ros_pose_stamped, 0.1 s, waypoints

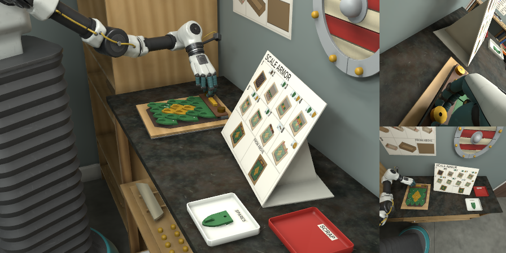R 537 -395 49, 1 0 -100, -36 -93 0, 22, tips 15 27 124, 23 64 125, 7 63 126, -10 40 66, -21 39 59. Base. Camera -688 -1567 748, 62 65 -44, 71 -71 -4
pose: {position: {x: 0.5375, y: -0.3954, z: 0.0493}, orientation: {x: -0.983, y: 0.182, z: -0.004, w: 0.000}}
gripper: {position: 0.0216}
thumb: {thumb_x: 0.0148, thumb_y: 0.0268, thumb_z: 0.1245}
index: {index_x: 0.0234, index_y: 0.0637, index_z: 0.1252}
middle: {middle_x: 0.0067, middle_y: 0.0633, middle_z: 0.1256}
ring: {ring_x: -0.0101, ring_y: 0.0399, ring_z: 0.0657}
little: {little_x: -0.0214, little_y: 0.0395, little_z: 0.0588}
base: {forward: 0.0000, left: 0.0000, turn_left: 0.000}

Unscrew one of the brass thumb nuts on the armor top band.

pose: {position: {x: 0.5378, y: -0.3950, z: 0.0492}, orientation: {x: -0.998, y: -0.067, z: -0.001, w: 0.002}}
gripper: {position: 0.0059}
thumb: {thumb_x: 0.0157, thumb_y: 0.0368, thumb_z: 0.1226}
index: {index_x: 0.0231, index_y: 0.0593, index_z: 0.1242}
middle: {middle_x: 0.0061, middle_y: 0.0578, middle_z: 0.1238}
ring: {ring_x: -0.0101, ring_y: 0.0398, ring_z: 0.0615}
little: {little_x: -0.0202, little_y: 0.0400, little_z: 0.0548}
base: {forward: 0.0000, left: -0.0001, turn_left: 0.000}
